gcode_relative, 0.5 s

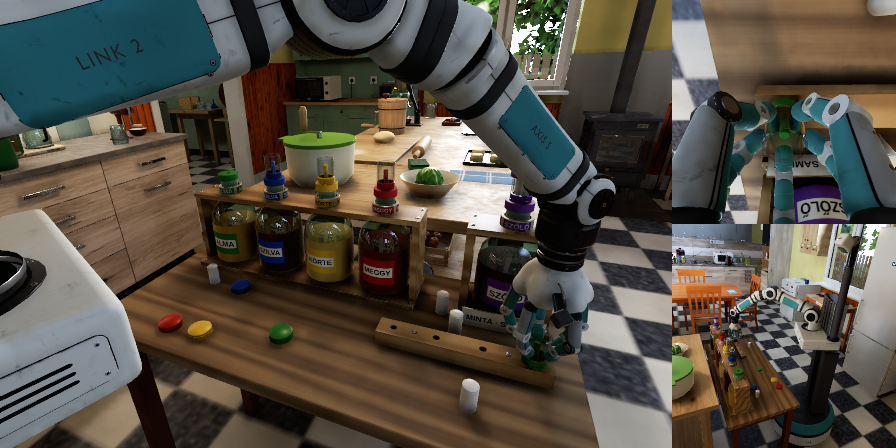R 667 -296 71, 0 0 -100, 56 83 0, 36, tips 0 -25 146, 24 -8 147, 15 21 147, -16 21 147, -23 -7 148. Base. Camera 117 -390 491, 65 65 -40, 69 -72 -3

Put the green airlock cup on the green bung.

G91 G1 X-2.3 Y12.6 Z42.2 A0.0 B0.0 C0.0 S16.3
M100 (thumb) 0.0 25.1 -15.5
M100 (index) -29.3 10.0 -24.0
M100 (middle) -19.9 -26.6 -24.2
M100 (ring) 19.7 -27.4 -23.4
M100 (little) 31.4 9.9 -24.8
